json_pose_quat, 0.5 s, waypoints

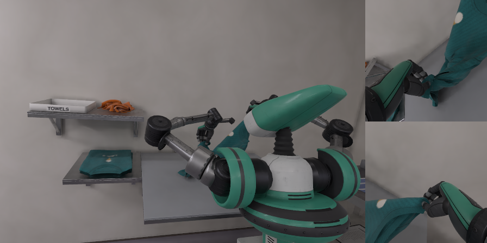R 670 -217 1164, 41 0 -91, 91 -1 41, 0, tips 18 47 121, 22 60 125, 4 57 124, -13 54 122, -27 56 110. L 543 113 1036, 14 -1 -99, -99 5 -14, 1, tips 16 -44 122, 18 -62 126, 4 -60 125, -12 -56 123, -28 -56 109. Base. Camera -476 514 1354, 95 -24 -19, -22 -97 9
{"right": {"position": [0.670, -0.217, 1.164], "rotation": [0.146, 0.695, 0.689, 0.147], "gripper": 0.000, "thumb": [0.018, 0.047, 0.121], "index": [0.022, 0.060, 0.125], "middle": [0.004, 0.057, 0.124], "ring": [-0.013, 0.054, 0.122], "little": [-0.027, 0.056, 0.110]}, "left": {"position": [0.543, 0.113, 1.036], "rotation": [0.047, -0.686, 0.724, -0.050], "gripper": 0.001, "thumb": [0.016, -0.044, 0.122], "index": [0.018, -0.062, 0.126], "middle": [0.004, -0.060, 0.125], "ring": [-0.012, -0.056, 0.123], "little": [-0.028, -0.056, 0.109]}, "base": [0.000, 0.000, 0.000]}

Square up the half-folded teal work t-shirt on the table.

{"right": {"position": [0.556, -0.275, 1.155], "rotation": [0.112, 0.702, 0.695, 0.110], "thumb": [0.019, 0.068, 0.109], "index": [0.020, 0.043, 0.119], "middle": [0.004, 0.050, 0.121]}, "left": {"position": [0.519, 0.217, 1.114], "rotation": [0.082, -0.697, 0.709, -0.075], "gripper": 0.000, "thumb": [0.020, -0.069, 0.109], "index": [0.019, -0.041, 0.118], "middle": [0.004, -0.052, 0.121], "ring": [-0.012, -0.054, 0.122], "little": [-0.028, -0.055, 0.109]}}
